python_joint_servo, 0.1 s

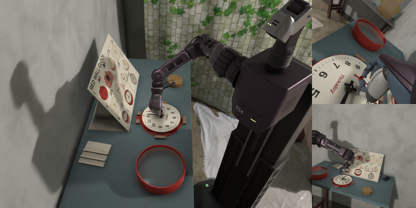R joints -59 52 31 97 103 -52 -78, 187 -414 70, -11 0 -99, 72 69 -8, 2, tips 14 27 90, 16 46 91, 5 37 54, -8 35 49, -18 34 44. Torso joints 888. Base. Camera 756 319 1092, -42 -56 -72, -81 59 1
arm.servo_j([-1.022, 0.905, 0.534, 1.691, 1.790, -0.909, -1.366])
arm.gripper.move(0.002)
arm.move_thumb(0.014, 0.027, 0.090)
arm.move_index(0.016, 0.046, 0.091)
arm.move_middle(0.005, 0.037, 0.054)
arm.move_ring(-0.008, 0.035, 0.049)
arm.move_little(-0.018, 0.034, 0.044)
torso.move(0.888)
base.move(0.000, 0.000, 0.000)

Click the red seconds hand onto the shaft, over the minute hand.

arm.servo_j([-0.977, 0.884, 0.523, 1.631, 1.766, -1.003, -1.479])
arm.gripper.move(0.000)
arm.move_thumb(0.016, 0.031, 0.089)
arm.move_index(0.016, 0.043, 0.090)
arm.move_middle(0.005, 0.038, 0.054)
arm.move_ring(-0.009, 0.036, 0.048)
torso.move(0.887)
